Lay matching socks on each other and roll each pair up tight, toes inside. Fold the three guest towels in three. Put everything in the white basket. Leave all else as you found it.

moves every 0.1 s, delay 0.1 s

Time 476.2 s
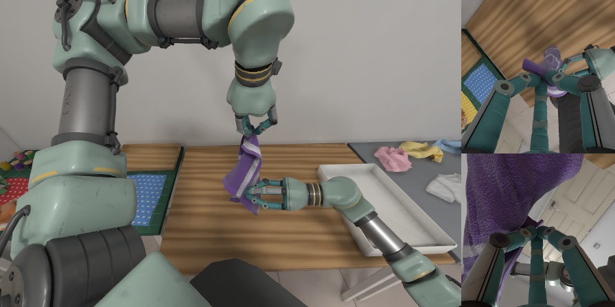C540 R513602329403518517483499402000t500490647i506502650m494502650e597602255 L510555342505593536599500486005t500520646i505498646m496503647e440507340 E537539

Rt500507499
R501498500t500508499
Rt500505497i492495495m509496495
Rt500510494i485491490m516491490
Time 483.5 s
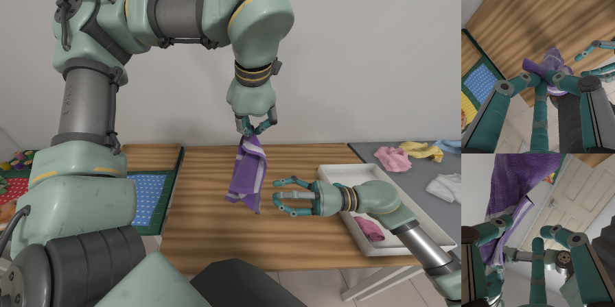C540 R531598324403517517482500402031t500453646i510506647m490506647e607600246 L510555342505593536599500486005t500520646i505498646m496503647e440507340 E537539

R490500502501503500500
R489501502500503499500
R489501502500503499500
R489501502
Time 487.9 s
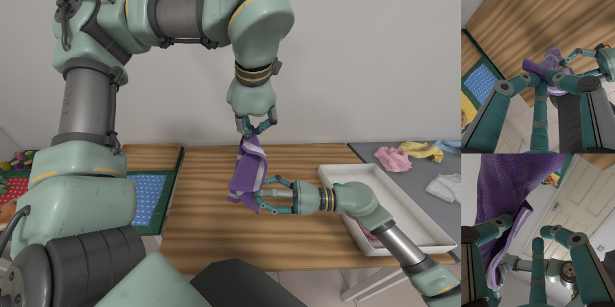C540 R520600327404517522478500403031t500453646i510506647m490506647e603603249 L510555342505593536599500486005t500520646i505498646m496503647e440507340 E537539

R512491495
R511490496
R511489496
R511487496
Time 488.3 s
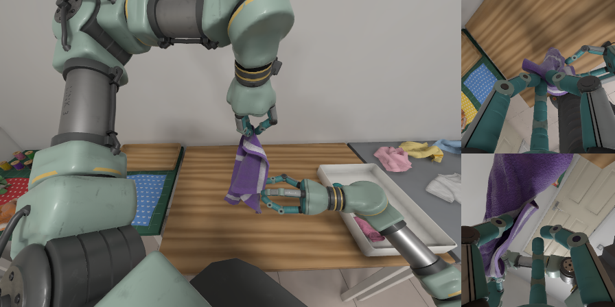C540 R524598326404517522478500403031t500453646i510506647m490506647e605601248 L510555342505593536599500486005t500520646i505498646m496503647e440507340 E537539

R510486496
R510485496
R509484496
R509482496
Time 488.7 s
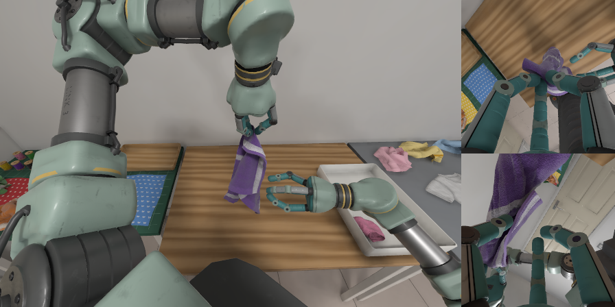C540 R527594325404517522478500403031t500453646i510506647m490506647e607599247 L510555342505593536599500486005t500520646i505498646m496503647e440507340 E537539

R508481497
R507481497
R505483497
R504485497
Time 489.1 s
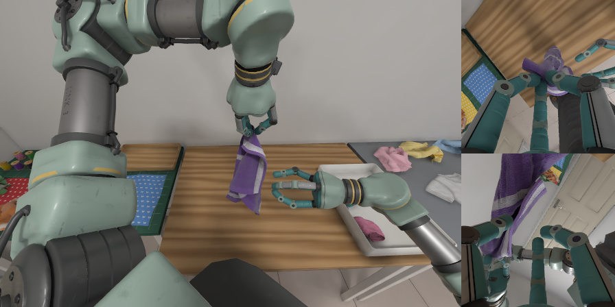C540 R530589324404517522478500403031t500453646i510506647m490506647e609596247 L509555342505593536599500486005t500520646i505498646m496503647e439507340 E537539

R503487498
R502491498
hold
hold
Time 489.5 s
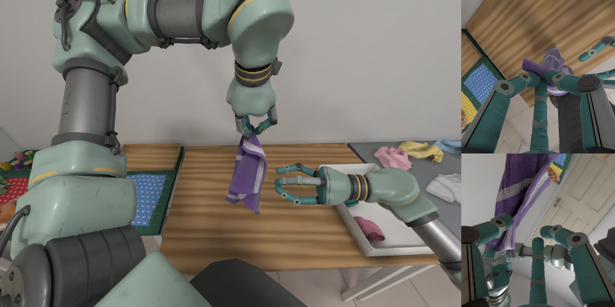C540 R531585324404517522478500403031t500453646i510506647m490506647e610594247 L509555342505593536599500486005t500520646i505498646m496503647e439507340 E537539

hold
hold
hold
hold
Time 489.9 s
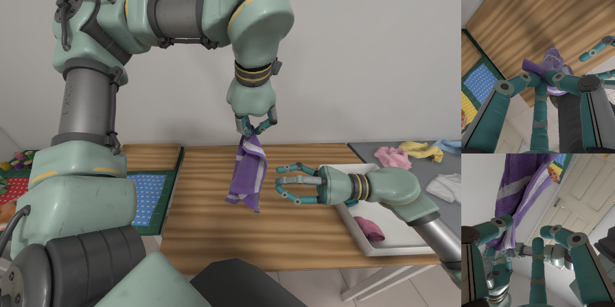C540 R531585324404517522478500403031t500453646i510506647m490506647e610594247 L509555342505593536599500486005t500520646i505498646m496503647e439507340 E537539

hold
hold
hold
hold
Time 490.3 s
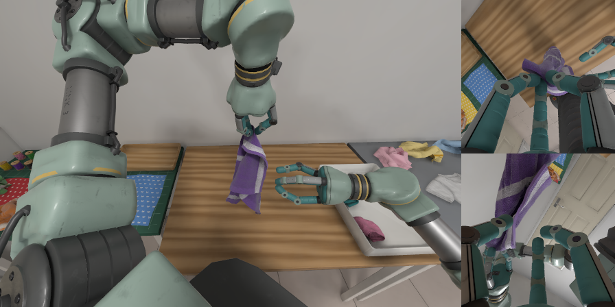C540 R531585324404517522478500403031t500453646i510506647m490506647e610594247 L509555342505593536599500486005t500520646i505498646m496503647e440507340 E537539

hold
hold
hold
hold
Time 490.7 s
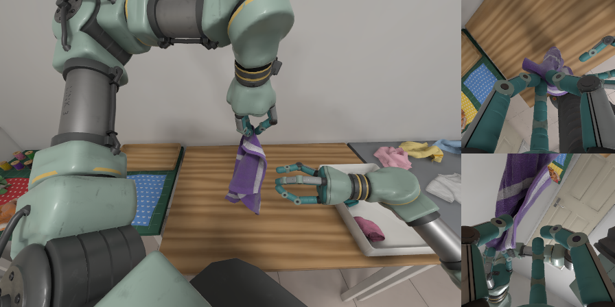C540 R531585324404517522478500403031t500453646i510506647m490506647e610594247 L509555342505593536599500486005t500520646i505498646m496503647e440507340 E537539

hold
R499496498
R499493498
R498489499
R496487499
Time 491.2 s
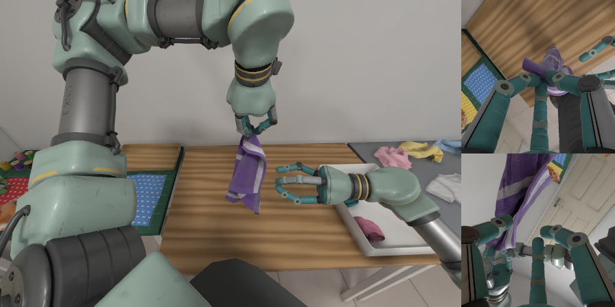C540 R531584324404517522478500403031t500453646i510506647m490506647e610594247 L510555342505593536599500486005t500520646i505498646m496503647e440507340 E537539

R495485499
R493485498
R493485499500501499500
R492487498
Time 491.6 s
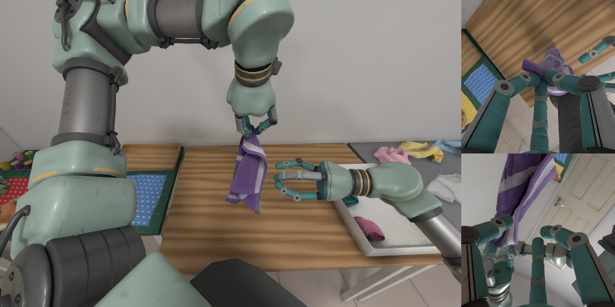C540 R529580324404517522478500403031t500453646i510506647m490506647e610592249 L509555342505593536599500486005t500520646i505498646m496503647e439507340 E537539

R491490499
R490493499
R489495499
R488497499
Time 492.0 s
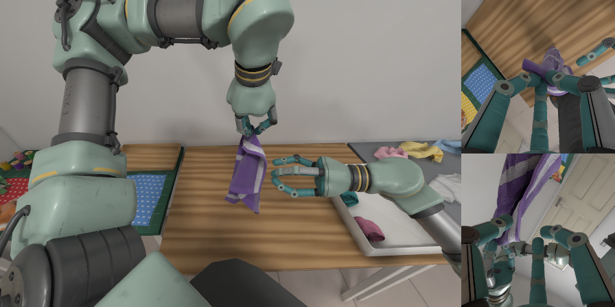C540 R527577324404518523477500403031t500453646i510506647m490506647e610590250 L510555342505593536599500486005t500520646i505498646m496503647e440507340 E537539

R486498499
R484498499
R483498499
R483499499
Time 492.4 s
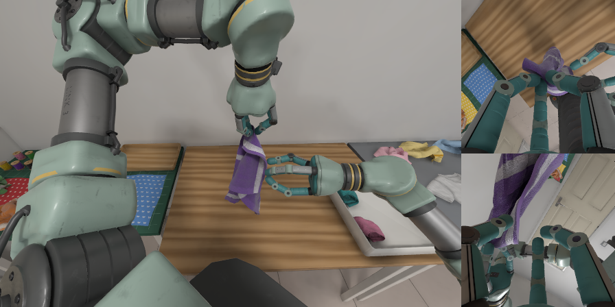C540 R523577325404518523477500403031t500453646i510506647m490506647e609590252 L510555342505593536599500486005t500520646i505498646m496503647e440507340 E537539

R484499499
R486499499
R489499498
R491500498
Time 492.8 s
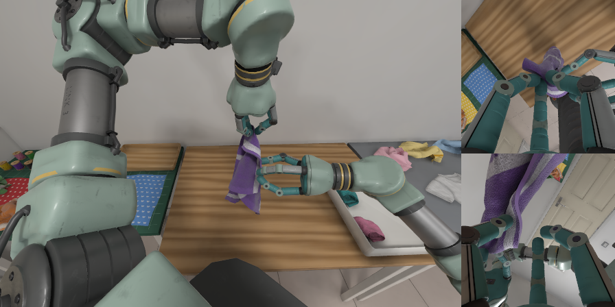C540 R518577325404518523477500403031t500453646i510506647m490506647e607590254 L510555342505593536599500486005t500520646i505498646m496503647e440507340 E537539

R493503498
R495507498
R496510497
R496513497
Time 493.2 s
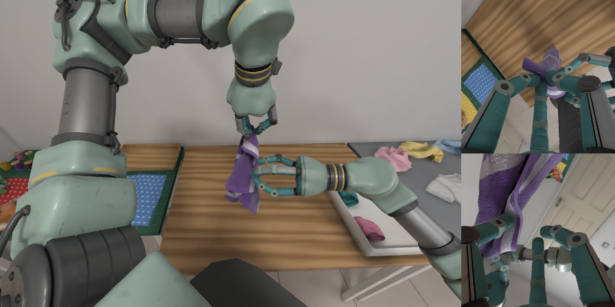C540 R515578325404518523477500403031t500453646i510506647m490506647e606591255 L510555342505593536599500486005t500520646i505498646m496503647e440507340 E537539

R496515496
R497516496
R497515496
R497514497
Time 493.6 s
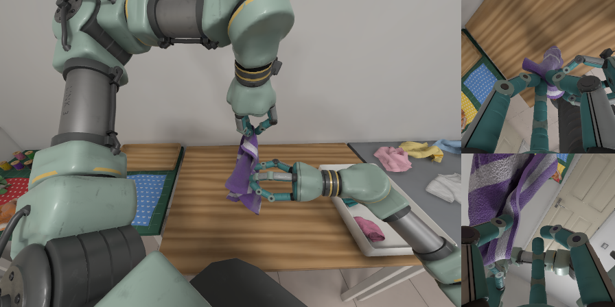C540 R514583324404518523477500403031t500453646i510506647m490506647e605594254 L510555342505593536599500486005t500520646i505498646m496503647e440507340 E537539

R497513497
R497513496
R497513496
R497513496
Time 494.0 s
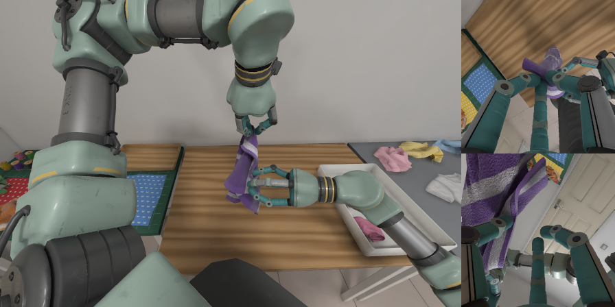C540 R513587324404518523477500403031t500453646i510506647m490506647e604597253 L510555342505593536599500486005t500520646i505498646m496503647e440507340 E537539

R497513496
R497513496
R497512496
R498512497
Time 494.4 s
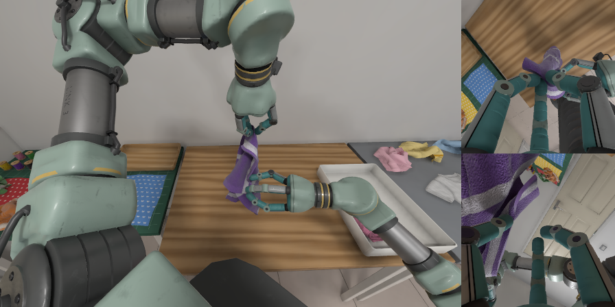C540 R512592323404518523477500403031t500453646i510506647m490506647e603599251 L510555342505593536599500486005t500520646i505498646m496503647e440507340 E537539

R498512497
R498513497
R498512497
R499511497
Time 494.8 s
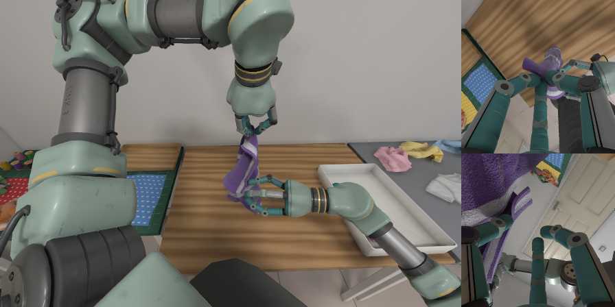C540 R511596323404518523477500403031t500453646i510506647m490506647e603602250 L510555342505593536599500486005t500520646i505498646m496503647e440507340 E537539

R499509497e495509498
R499507497
R499504498
hold
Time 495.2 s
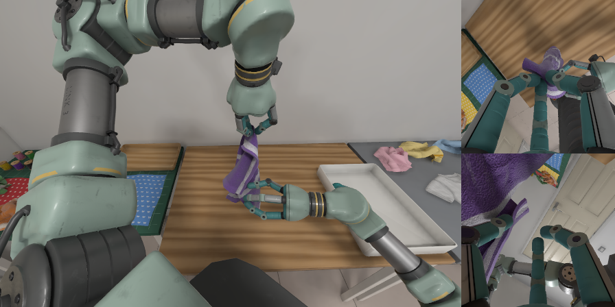C540 R511599322404518523477500403031t500453646i510506647m490506647e602604249 L510555342505593536599500486005t500520646i505498646m496503647e440507340 E537539

hold
hold
hold
hold
